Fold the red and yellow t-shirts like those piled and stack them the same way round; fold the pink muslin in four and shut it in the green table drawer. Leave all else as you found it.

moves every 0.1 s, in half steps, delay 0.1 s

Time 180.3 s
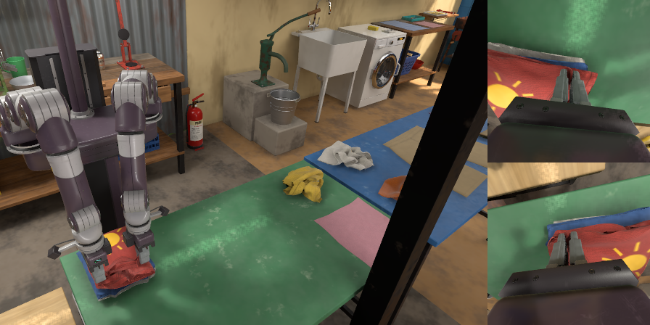C533 R409710416500600499439501580011e393588434 L436712436500600500561500421010e430594471

hold
R499500502
hold
hold
R500498502
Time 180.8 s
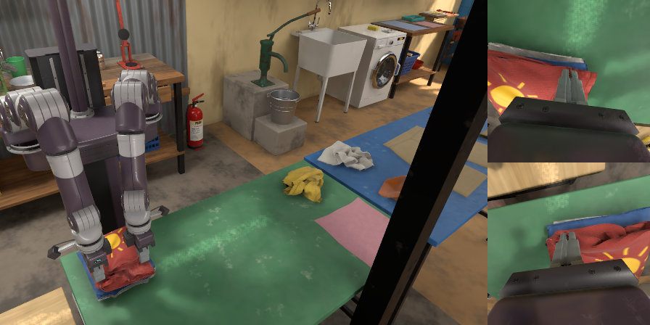C533 R409710416500600500439500580004e393588434 L436712436500600500561500421004e430594471

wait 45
R502494500 L500496500
R503490497 L501492498
R503488497502500500500 L503490495
R505490495 L505490495
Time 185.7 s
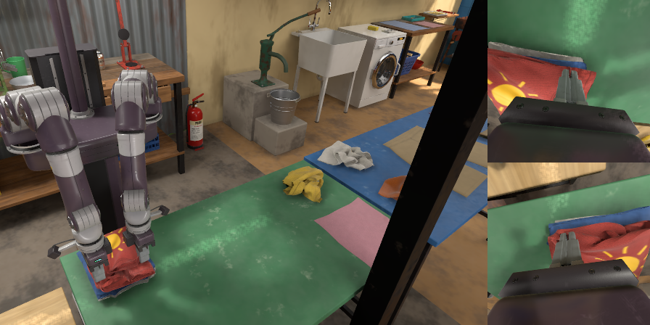C533 R409709415500600500439500580003e393587434 L436711436500600500561500421004e430594471

R506494492 L505492495
R506498492 L506496492
R504498493 L506498492
R504498493 L507498494
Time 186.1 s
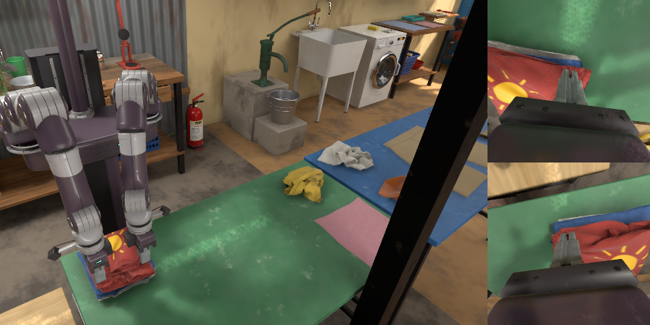C533 R410708413500600501439500580003e392587434 L437710434500600500561500421003e430594472

L503498497
hold
hold
hold
R500498500500500500535 L500498500498500499535
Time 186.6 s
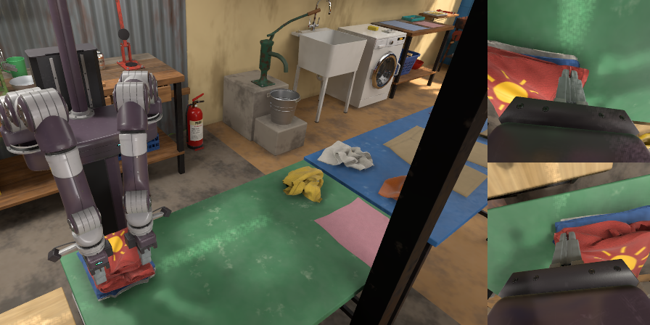C533 R411708412500600501439500580003e392588433 L438710433500600500561500421003e431594471

R502498500 L502498500
R503498497 L504498499
R503498497498500500500 L503498497
R503498495 L505498495
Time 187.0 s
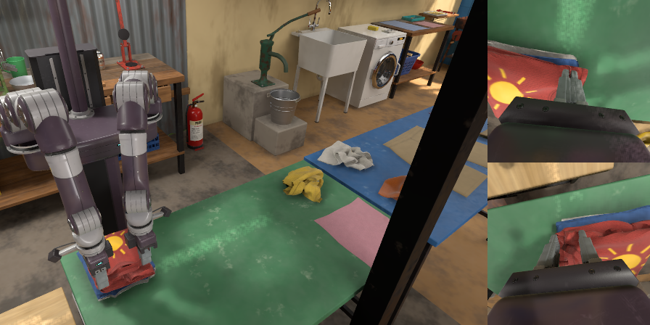C533 R411708412500600501439500580038e392588433 L438710432500600499561499421006e431594471

R505496495 L507496494
R508496492 L506496492
R508496490 L508496490
R508494490 L510494489
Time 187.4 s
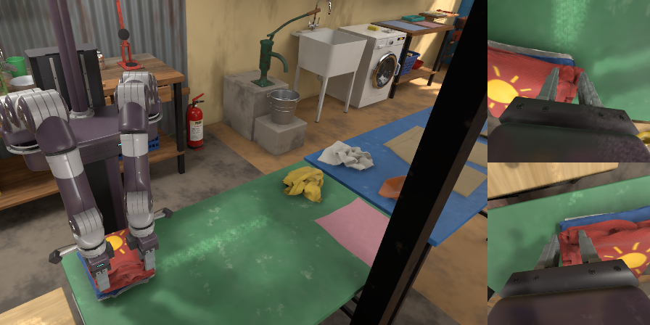C533 R413708410500600500439500580038e392588433 L440709430500600499561499421038e431595471

R510492489 L510492491
R508492492 L508490492
R507488494 L504488493
R507480496 L505478495
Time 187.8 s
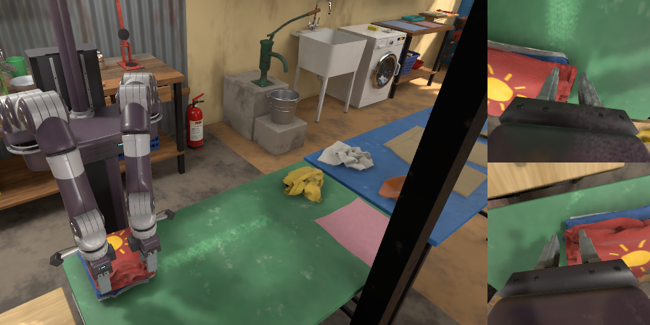C533 R415707407500600500439500580038e392589433 L442708428500600500561500421038e432596471

R505470497 L503470497
R504464499 L502466500
R501462504 L499462502
R492462518 L490462517
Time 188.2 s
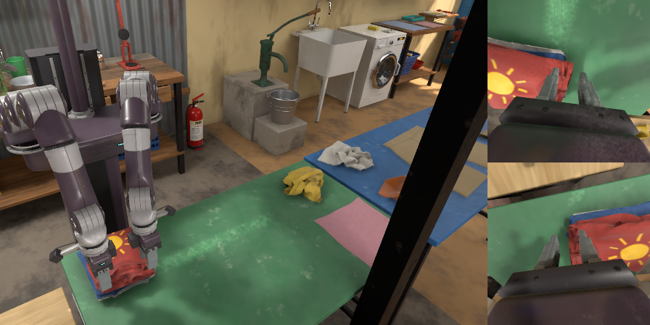C533 R416701406500600500439500580038e391585434 L443703427500600499561499421038e433592472

R482462535 L477464532
R469464553 L463466550
R459470568 L454470565
R455486570 L450484567
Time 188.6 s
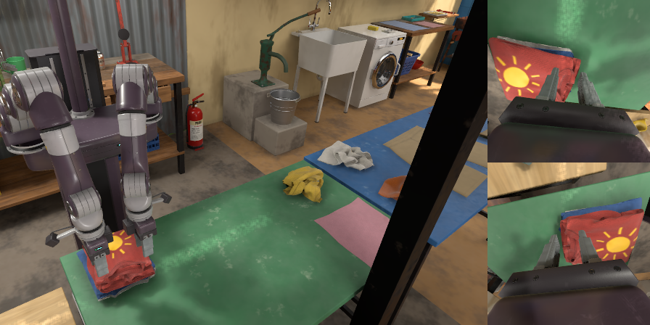C533 R412693413500600499439501580038e389575439 L438695433500600499561499421038e430582476

R455500568500500502500 L452500567
R454512567 L452514565
R456518564 L453520563
R465524550 L465526550
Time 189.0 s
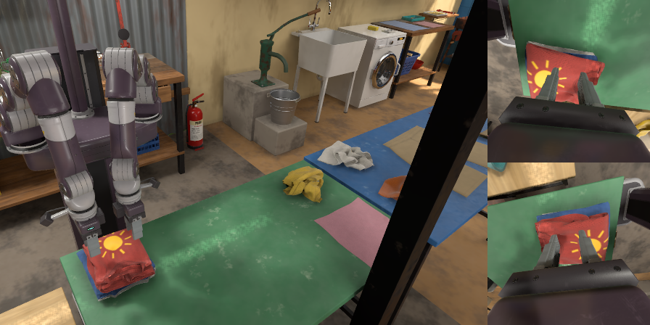C533 R402693428500600499439501579038e388569443 L427694447501600499561499421038e423574480

R477528532 L479528532
R488534517 L488534519
R492540510 L494540510
R496540507 L495540505
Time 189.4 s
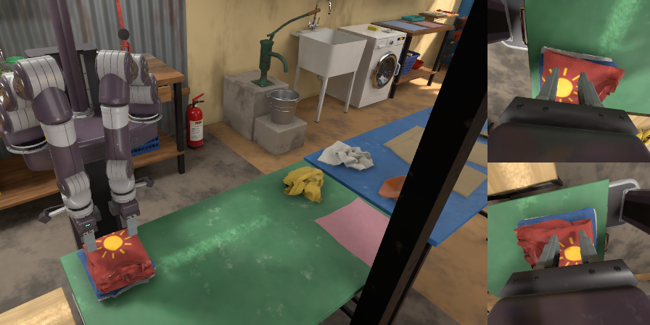C533 R397699435500600500439500580038e390573443 L421701455501600499561499421038e420577479

R497536505 L497534505
R497526505 L499526504
R497518505 L499518502
R499508502e476516526 L499508502
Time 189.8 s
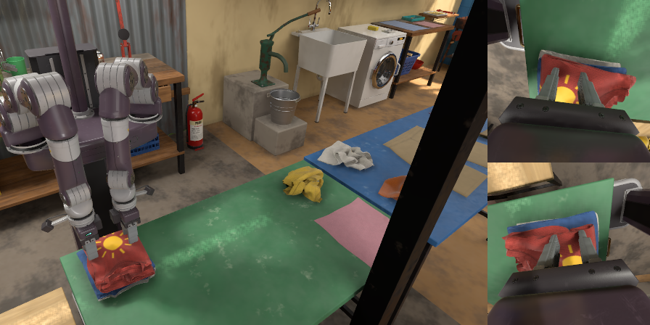C533 R396708436500600500439500580038e393581440 L421709455500600500561499421038e420584475

R500502502
Re470506530
Re470506530
Re470504530
Re470504530
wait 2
R499500502 L500500502
R499502502 L500502502
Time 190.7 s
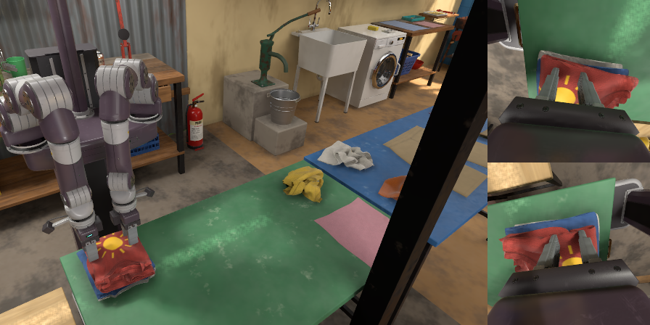C533 R396709436500600500439500580038e393582440 L421710455500600499561499421038e420585475

L500504502
R500502502 L500504502
R500502502 L500504502
hold
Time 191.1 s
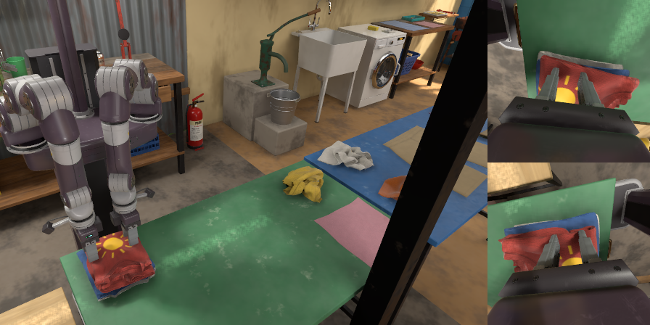C533 R396709436500600500439500580038e393583439 L421711455500600499561499421038e420586474

R500502502 L499502502
hold
L500502502
R499502502 L500502502
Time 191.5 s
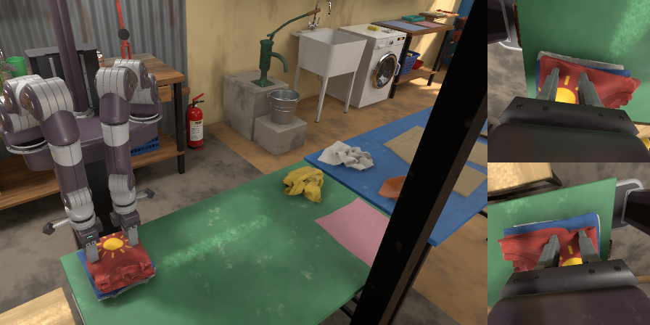C533 R396710436500600500439500580038e394583439 L421712455500600499561499421038e420586474

L500502502
L500504502
R500502502
hold
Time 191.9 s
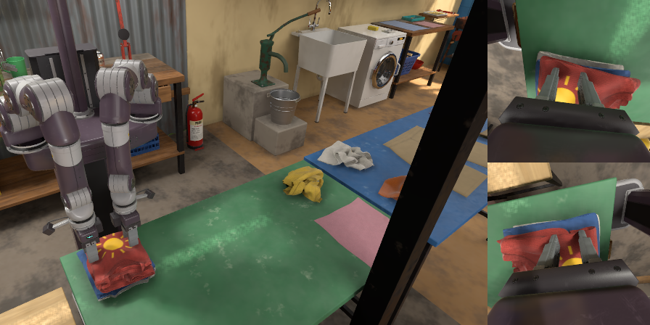C533 R396710436500600500439500580038e394584439 L421712455500600499561499421038e420587474

hold
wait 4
R500496502 L499496502
R500490502 L499488502
R499478502 L500474502
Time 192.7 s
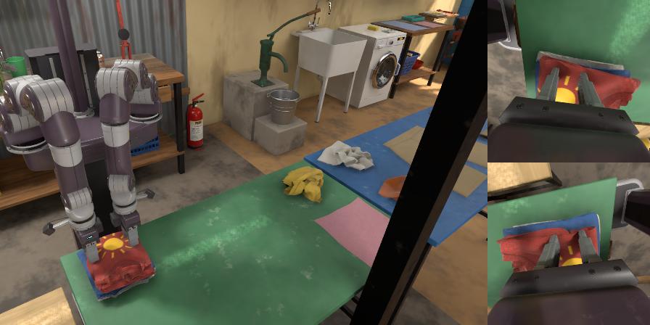C533 R396710436500600500439500580038e394584439 L421712455500600499561499421038e420586474

R500466502 L500462502
R500458502 L499454504502502500500
R500452502 L499448502
R503452497500502500500 L504448499500498502500
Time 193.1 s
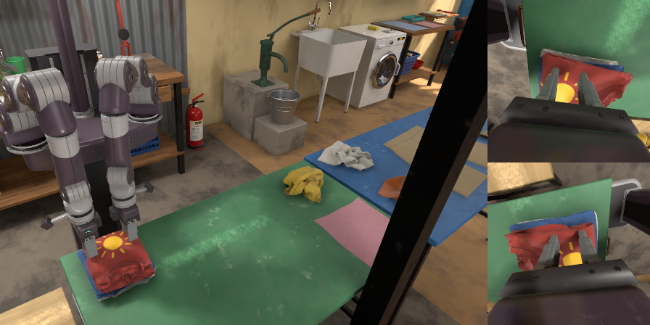C533 R396704436500600500439500579038e391577441 L421704455501600500560499420038e420580477

R504452493500506500500 L509450496500494502500
R507448488500506502500 L517446494502492500500
R513430478500508502500 L528428487500492500500
R518416471500508500500 L535416483500492500500
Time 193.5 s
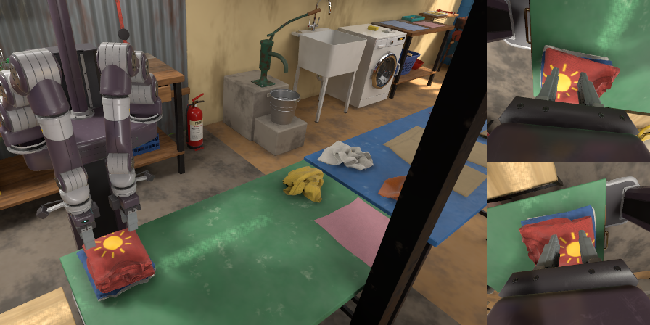C533 R397693434500600500442500581038e387567445 L423693454500600500563500422038e421571483

R518420471500506500500 L534422486
R515438476500506500500 L528440487502496500500
R509466487 L517468492
L506490499500498498500
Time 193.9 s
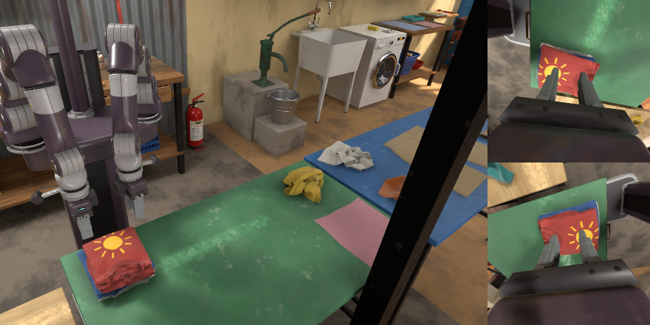C533 R400676428500600500446501584038e379557451 L430676451500600500567500425038e424561490

hold
L499498502500500500500
R499498502
hold
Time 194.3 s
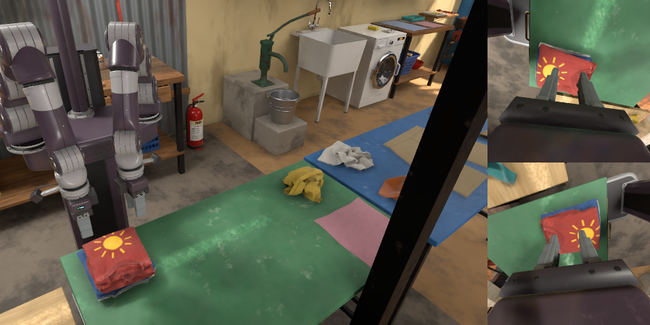C533 R401675428500600500447500585038e379556451 L431675450500600500567500426038e424561491

hold
B500504500
B500511500
B501519500
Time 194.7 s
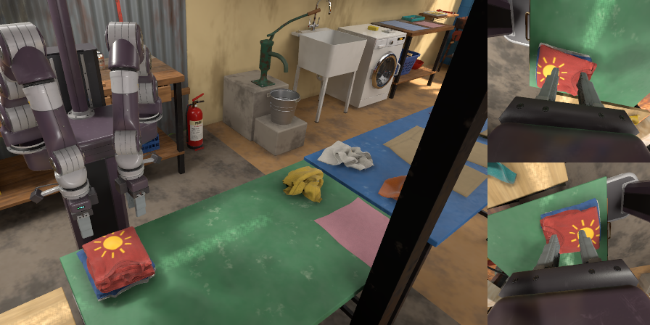C533 R401675428500600500447500585038e379556451 L431675451500600500567500426038e425561491

B501526499
B502532499
B502539499
B502545499
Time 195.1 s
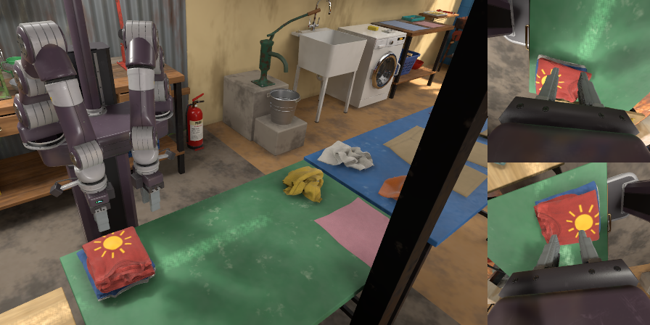C533 R412675435500600500447500585038e388556458 L442675458500600500567500426038e434561497

B502550499
B502555500
B502560499
B503563499
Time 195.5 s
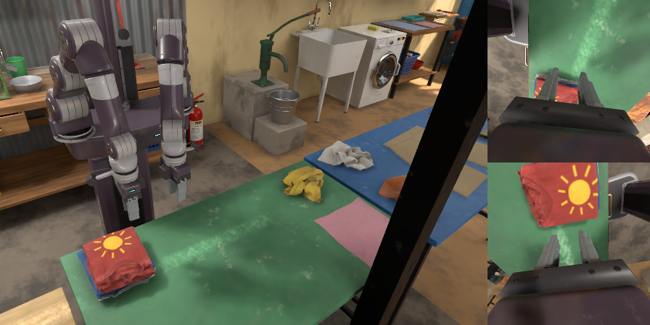C533 R430675449500600500447500585038e406556470 L460675471500600500567500426038e452561510

B503566499
B503569499
B503570499
B503570499
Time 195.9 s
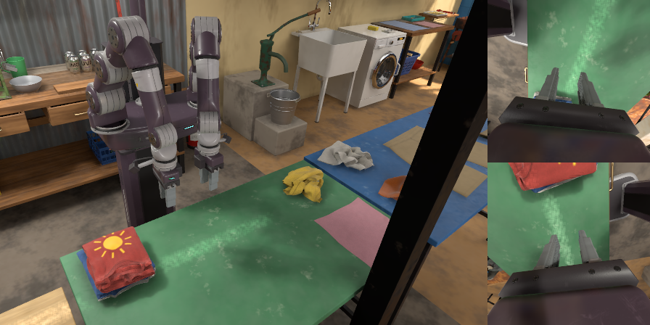C533 R454675466500600500447500585038e429556487 L484675488500600500566500425038e475561527

B503570499
B504570499
B503568499
B503566499
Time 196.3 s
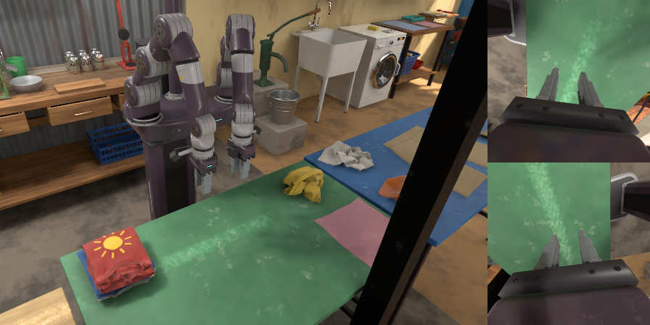C533 R480675483500600500448500585038e455556505 L510675506500600500566500425038e501561544

B503562499
B503558499
B502554499
B502549499
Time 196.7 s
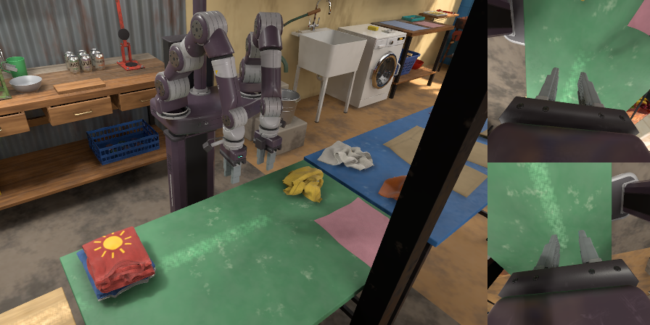C533 R502675499500600500448500585038e477556521 L532675521500600500566500425038e524561560

B502543499
B502536499
R496500499500500500500 B501530499
R496500499 B501523500
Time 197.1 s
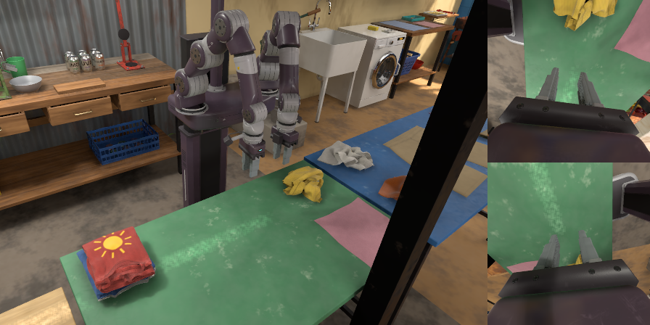C533 R517675509500600500448500585038e493556532 L547675531500600500566500425038e540561571

B501516500
B500509500
hold
hold
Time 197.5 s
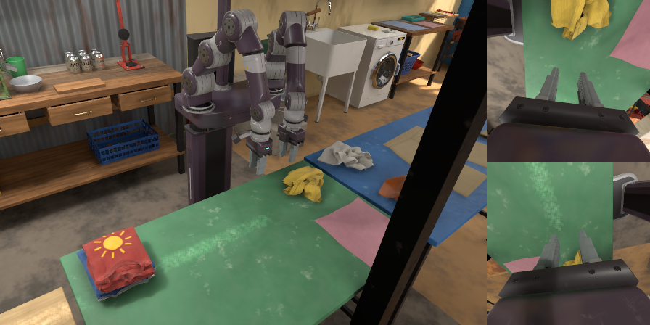C533 R522675513500600500448500585038e499556536 L552675535500600500566500425038e546561575

hold
hold
hold
R515502511501498498540 L516500515500502500540
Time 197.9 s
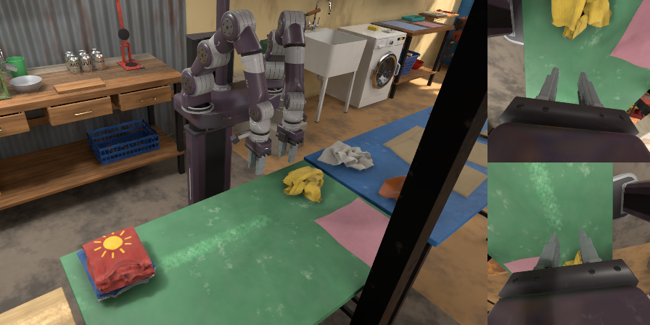C533 R521675512500600500448500585038e499556536 L551675535500600500566500425038e546561575

R528506522503496495540 L531500527500502500540
R542510531506496492540 L546502538500502500540
R554512534507494488515 L556504546500504500522
R558514537507494488500 L561504549500504500500
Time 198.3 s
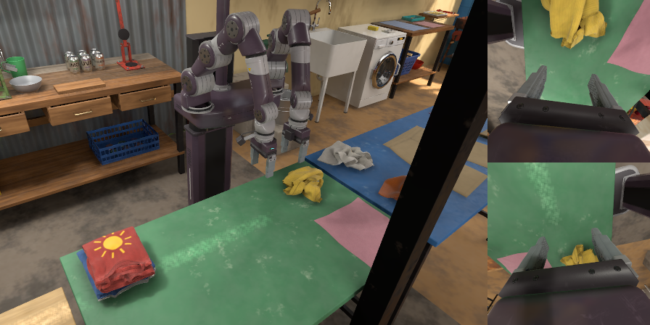C533 R528677517504600503446499584094e502558537 L559676541500600500564500424093e550560577

R556514538507494488500 L562504551500504498500
R556514538507494488500 L564504551500504498500
R554512538507492488500 L559504550500504498500
R545510532507494488500 L549502540500504498500
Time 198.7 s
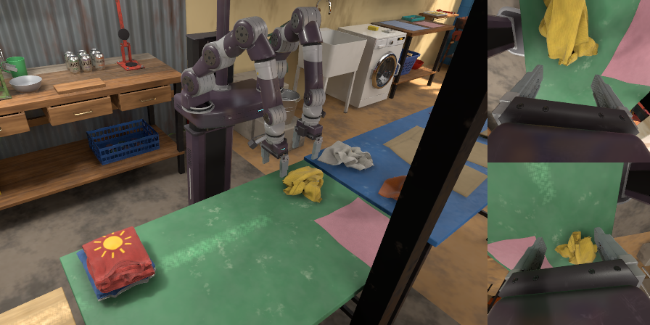C533 R541681525512599509442500581094e509562539 L573677552499600499562500422094e558558582

R534506523506496490500 L536500530
R517502512 L518500516502502500500
hold
L500498500
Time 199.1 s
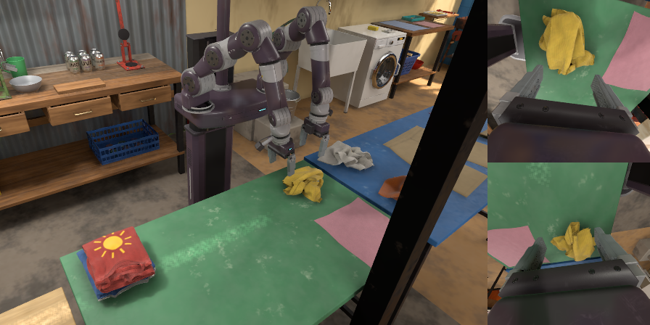C533 R547683529516598512439500579094e512564540 L579678557499600500560500420094e564558586

hold
hold
hold
R516500517499500502460 L511498510
R532504531497500505460 L525498517
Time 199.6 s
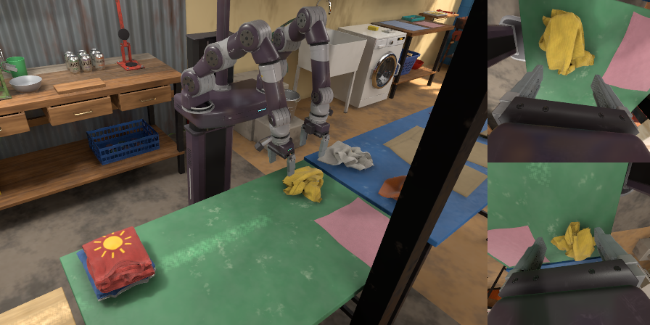C533 R547682529516598512439500579094e512564540 L579678557499600500560500420094e564558585

R544514545494500508460 L537498526500500498500
R552524553492500508479 L547498532
R549532550492500508500 L551498533
R541538542492500510500 L551498531
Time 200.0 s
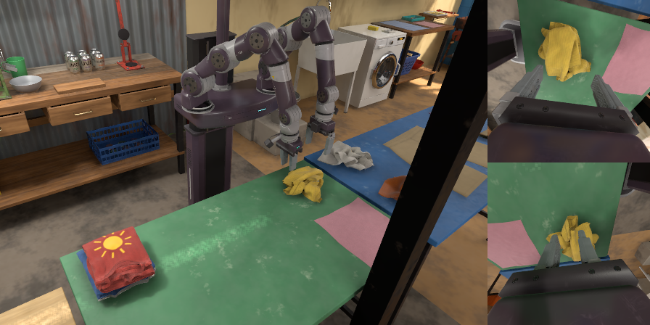C533 R556686538511599508439500580036e520568548 L587677562500600499560500420094e568558589

R533550535492500510500 L549498531
R527558528492500508500 L547498532
R517556521494500508500 L540498528
R510548514495502505500 L527498520
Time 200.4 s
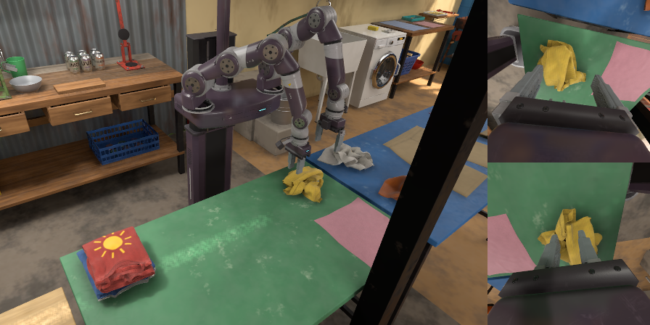C533 R564697546503600502439500579036e531579555 L598677569500600499560500420094e575558593

R501526506 L513498509
R498506500
hold
hold
